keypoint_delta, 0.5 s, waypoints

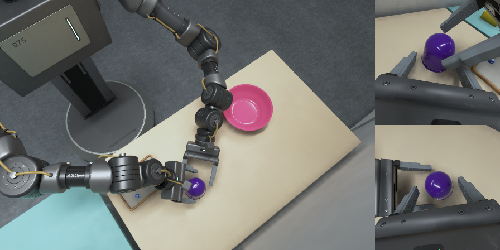R 21 893 108, 61 79 -5, -9 0 -100, 86. L 37 929 136, -18 44 -88, -98 0 20, 88. Base. Camera 957, 0 94 34, 100 -1 0

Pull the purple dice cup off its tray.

R510526499500500493501499506 L495515476500500500500500501 B500500500
